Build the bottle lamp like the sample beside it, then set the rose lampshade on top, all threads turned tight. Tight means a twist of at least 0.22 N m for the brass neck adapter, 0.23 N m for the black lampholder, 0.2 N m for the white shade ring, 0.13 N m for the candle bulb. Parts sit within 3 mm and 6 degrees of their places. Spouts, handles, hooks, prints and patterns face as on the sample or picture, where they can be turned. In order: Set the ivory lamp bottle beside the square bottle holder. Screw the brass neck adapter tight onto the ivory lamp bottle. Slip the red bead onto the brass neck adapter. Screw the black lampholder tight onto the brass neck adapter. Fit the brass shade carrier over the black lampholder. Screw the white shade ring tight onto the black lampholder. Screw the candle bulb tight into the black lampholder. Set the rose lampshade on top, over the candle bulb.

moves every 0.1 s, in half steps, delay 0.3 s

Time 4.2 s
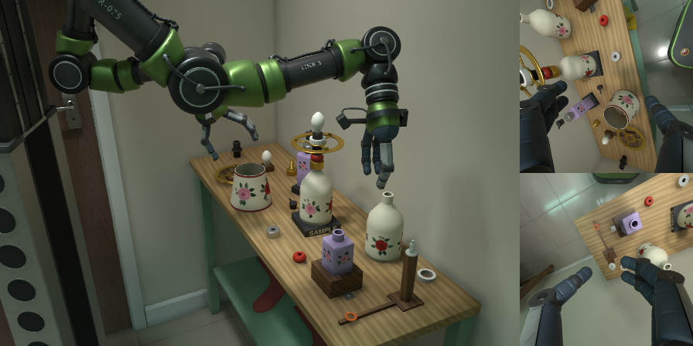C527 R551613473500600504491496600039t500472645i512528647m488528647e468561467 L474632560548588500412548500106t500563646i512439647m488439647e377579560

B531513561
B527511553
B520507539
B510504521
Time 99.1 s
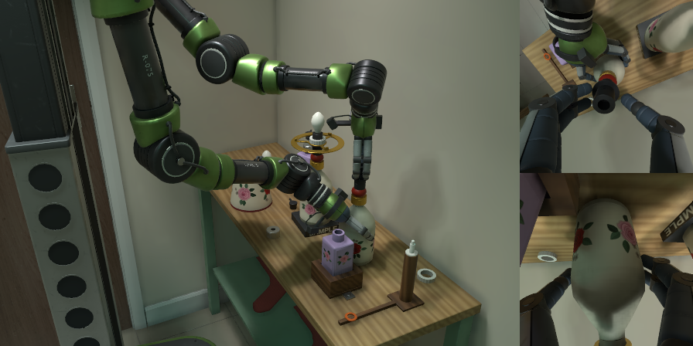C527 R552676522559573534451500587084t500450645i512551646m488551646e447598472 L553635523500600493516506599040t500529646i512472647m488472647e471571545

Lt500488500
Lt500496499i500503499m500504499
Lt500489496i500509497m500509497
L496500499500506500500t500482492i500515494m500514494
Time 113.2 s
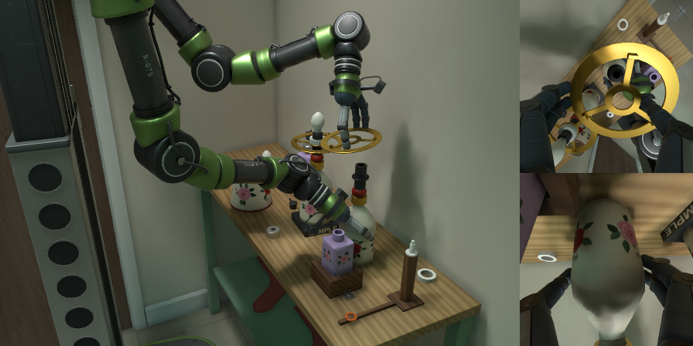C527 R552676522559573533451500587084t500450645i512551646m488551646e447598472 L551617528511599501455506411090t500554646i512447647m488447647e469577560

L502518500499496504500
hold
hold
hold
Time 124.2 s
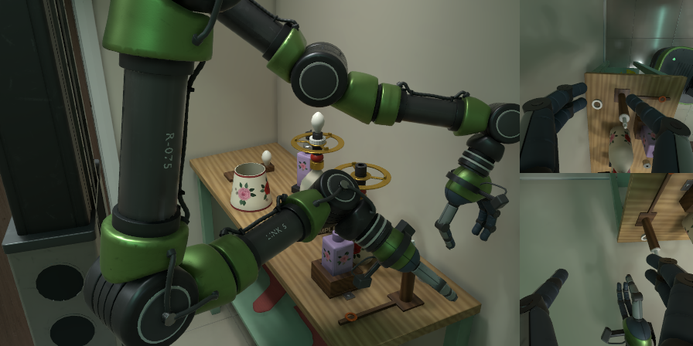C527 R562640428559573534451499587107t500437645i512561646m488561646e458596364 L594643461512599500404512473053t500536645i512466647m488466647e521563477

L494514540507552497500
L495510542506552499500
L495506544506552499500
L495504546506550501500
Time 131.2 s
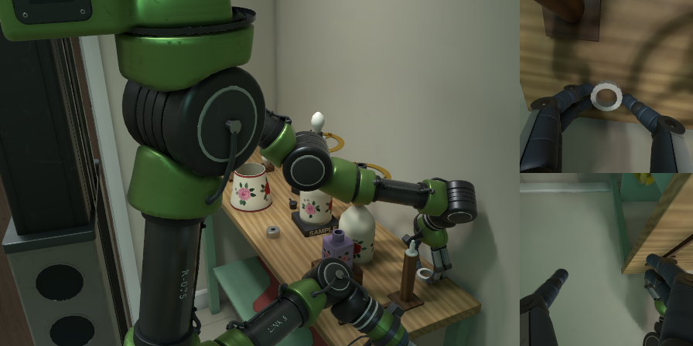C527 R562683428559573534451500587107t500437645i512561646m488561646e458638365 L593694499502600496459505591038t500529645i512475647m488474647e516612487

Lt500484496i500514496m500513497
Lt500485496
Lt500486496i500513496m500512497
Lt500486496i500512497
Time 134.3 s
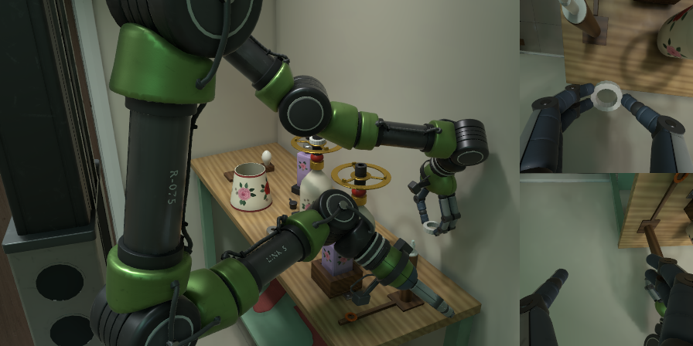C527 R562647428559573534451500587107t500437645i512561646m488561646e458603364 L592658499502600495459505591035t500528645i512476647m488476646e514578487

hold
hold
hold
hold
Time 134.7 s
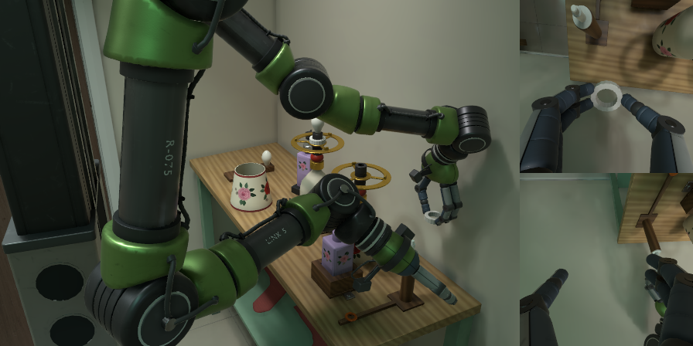C527 R562642428559573534451500587107t500437645i512561646m488561646e458597365 L592653499502600495459505591035t500528645i512476647m488476646e515572487

L496494497500502500500
L495476491500506500500
L493454481500512500500
L488434460500522498500
L484422437500532498500
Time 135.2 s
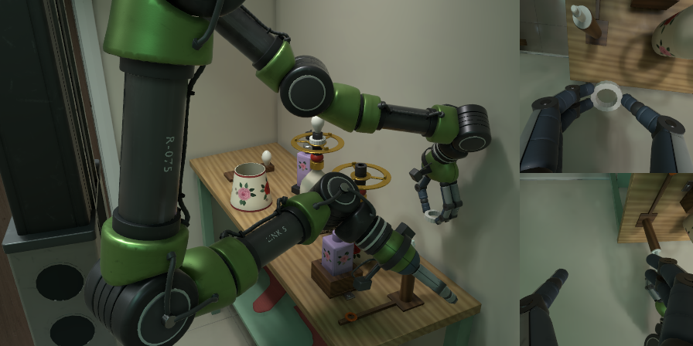C527 R562642428559573534451500587107t500437645i512561646m488561646e458597364 L592652499502600495459505591035t500528645i512476647m488476646e515572487

L482416418500540500500
L484410410502546500500
L484408406500548502500
L486406409500548500500
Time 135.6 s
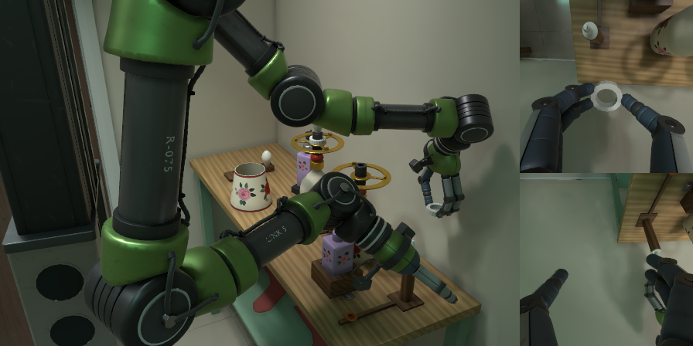C527 R562642428559573534451500587107t500437645i512561646m488561646e458597364 L591641491502600495473505596035t500528645i512476647m488476646e508578483

L486408411500546502500
L487412415500544500500
L487422425500538500500
L488432435500532500500
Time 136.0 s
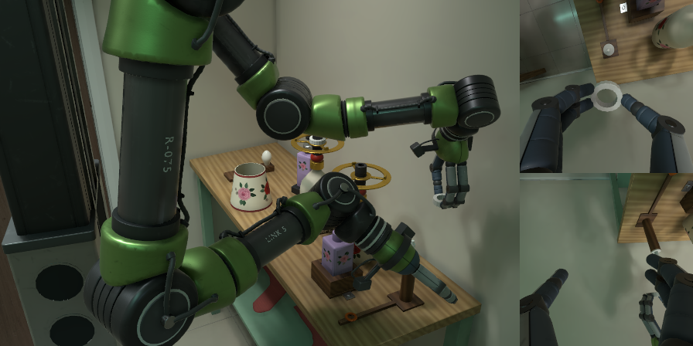C527 R562642427559573534451499587107t500437645i512561646m488561646e458597365 L589628478501600495496505600035t500528645i512476647m488476646e504581477

L490446450498524502500
L493460465498516502500
L495476479
L498486490500504500500
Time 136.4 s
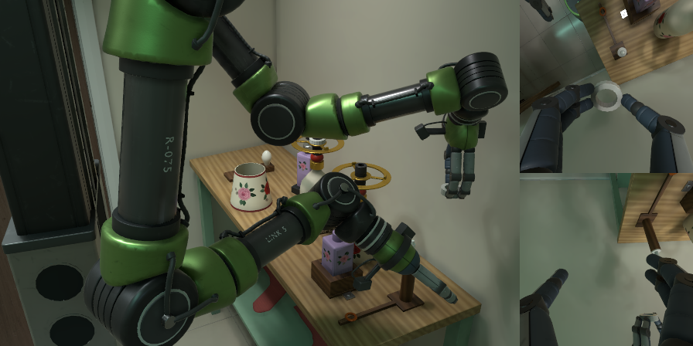C527 R562642427559573534451499587107t500437645i512561646m488561646e458597365 L587616466500600495516505599035t500528645i512476647m488476646e503580473

hold
hold
hold
hold
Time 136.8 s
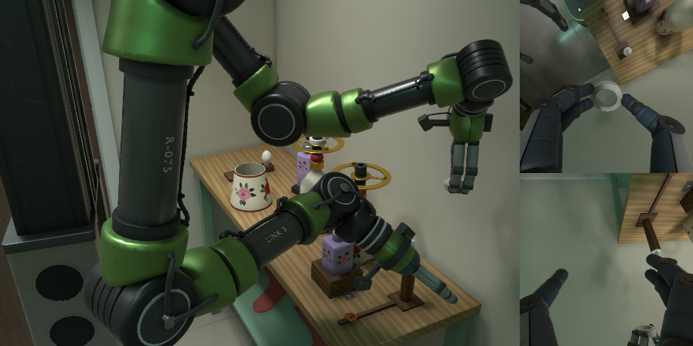C527 R563642427559573534451499587107t500437645i512561646m488561646e458597365 L587612462499600495522505597035t500528645i512476647m488476646e504580471

B499505500
B497515500
B495526500
L492498511 B493536500
B491545500
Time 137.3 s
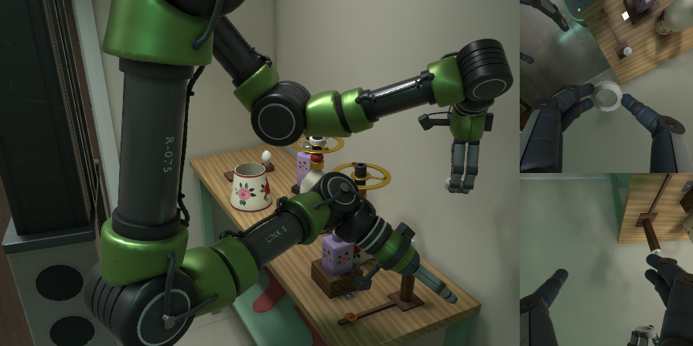C527 R562642428559573534451499587107t500437645i512561646m488561646e457597367 L586612463499600495522505598035t500528645i512476647m488476646e503580474

B489553499
B488559499
B488563499
B487566500
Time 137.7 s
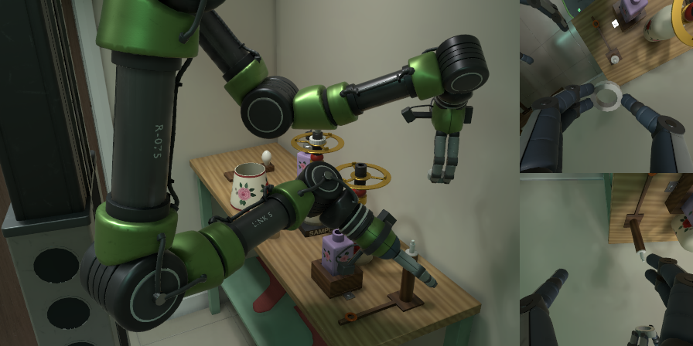C527 R555641444559573534451499587107t500437645i512561646m488561646e449597383 L579613478499600495522505598035t500528645i512476647m488476646e494580491

B487567500
B487567500
B488564499
B488560500
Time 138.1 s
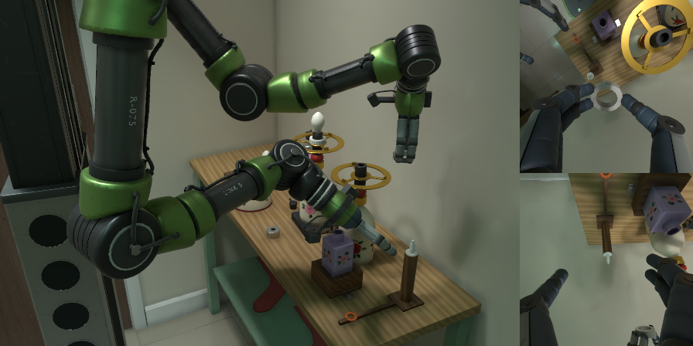C527 R543642468559573534451499587107t500437645i512561646m488561646e437597409 L567613503499600495522505597035t500528645i512476647m488476646e482580516

B489555500
B490548500
B492540499
B494530500
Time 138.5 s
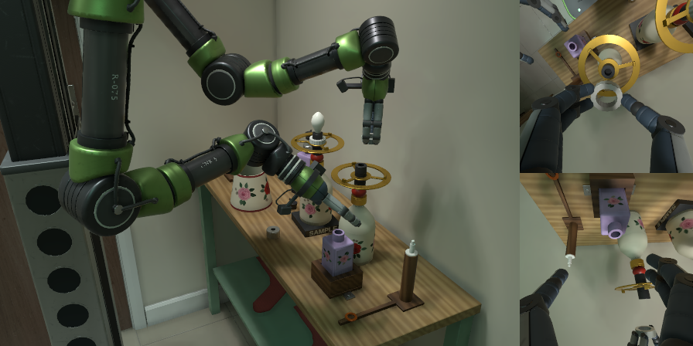C527 R531641493559573534451500587107t500437645i512561646m488561646e425597433 L555612528499600495522505597035t500528645i512476647m488476646e471580540

B496520500
B498509500
hold
hold
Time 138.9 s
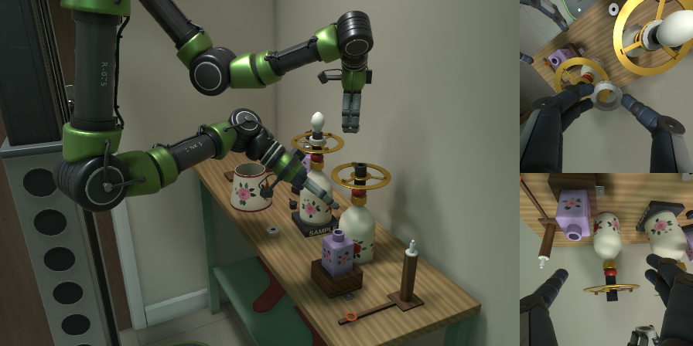C527 R523641509559573533451500587107t500437645i512561646m488561646e419597445 L547612544499600495522505597035t500528645i512476647m488476646e465580552

hold
hold
hold
R509514509 L500506488
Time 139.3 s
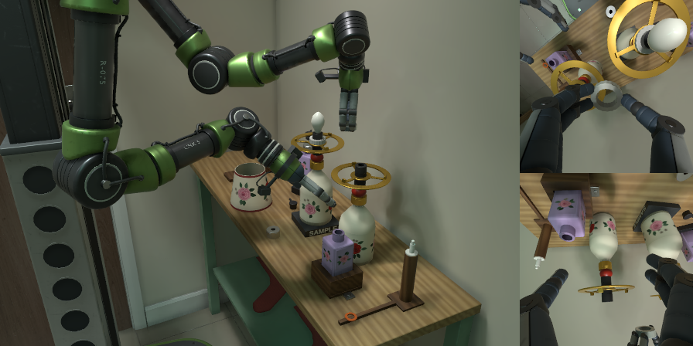C527 R524642508559573534451499587107t500437645i512561646m488561646e419597446 L548613543499600495522505597035t500528645i512476647m488476646e465580552

R524534514498500498500 L508514465
R545558521 L516526436
R558570527 L523532419
R562572530 L524532415
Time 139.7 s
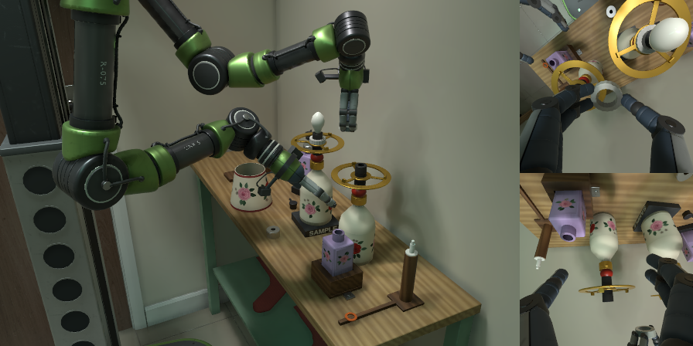C527 R524642509559573534451500587107t500437645i512561646m488561646e420597447 L548613542499600495522505597035t500528645i512476647m488476646e465579552

R558566529 L518530422
R545554525 L513528445
R533540521 L505528466
R518524513 L501520484
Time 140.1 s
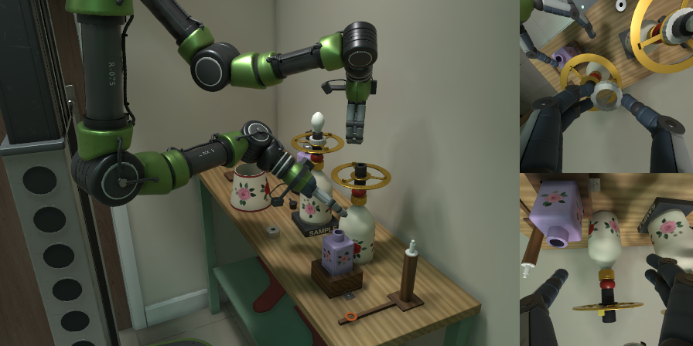C527 R533653513560573533451500587107t500437645i512561646m488561646e427599455 L551618530499600495522505597035t500528645i512476647m488476646e469575546

R509512507
hold
hold
hold
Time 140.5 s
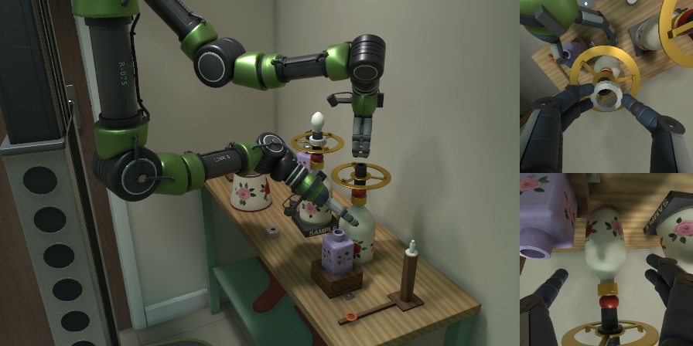C527 R539660516560573533451500587107t500437645i512561646m488561646e432600459 L553622524499600495522505597035t500528645i512476647m488476646e470573543

hold
R511514506
R524532512500500502500
R538548518
R545556523 L498500502
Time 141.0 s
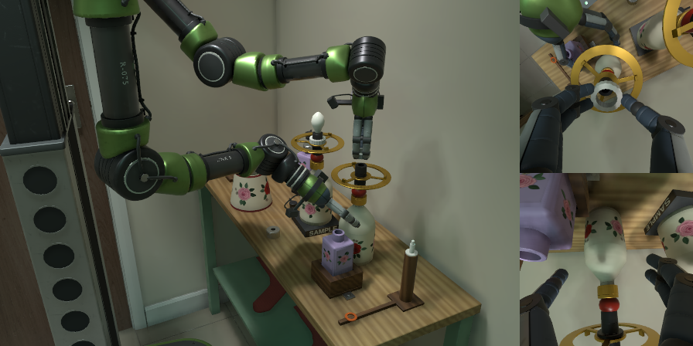C527 R539660516560573533451500587107t500437645i512561646m488561646e432600459 L553622524499600495522505597035t500528645i512476647m488476646e470573543

R547558526
R545556525
R535546522
R525534518
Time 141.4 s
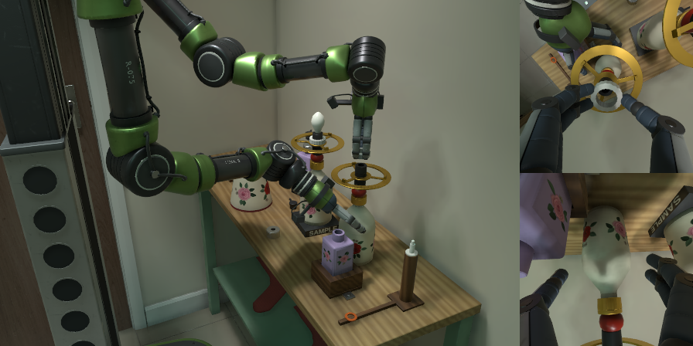C527 R545668518559573533451500587107t500437645i512561646m488561646e440600465 L553623524499600495522505597035t500528645i512476647m488476646e470573543

R514520512
hold
hold
hold
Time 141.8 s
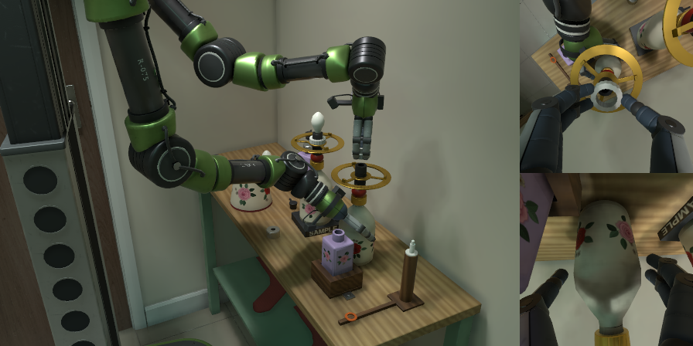C527 R551675522559573533451500587107t500437645i512561646m488561646e447599471 L553623524499600495522505597035t500528645i512476647m488476646e470573543

hold
Rt500505500i500495500m500495500
Rt500513500i500487500m500487500
Ri500487500
Rt500512500i500489500m500489500
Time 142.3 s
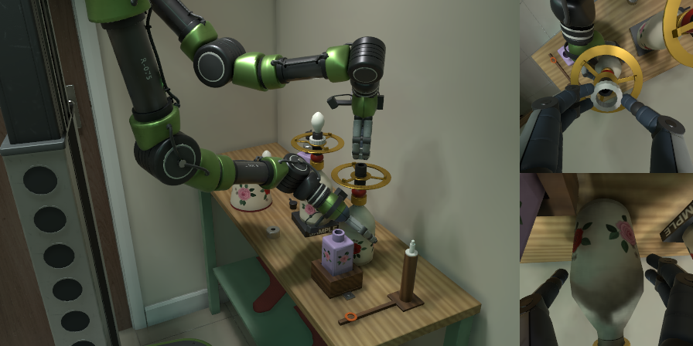C527 R552676522559573533451500587107t500437645i512561646m488561646e448599471 L553623524499600495522505597035t500528645i512476647m488476646e470573543

Ri500494501m500495501
Rt500518500i500486501m500487501
Rt500529497i500478499m500478499
Rt500529497i500477499m500478499
R500498500500502500500t500531496i500475498m500475498
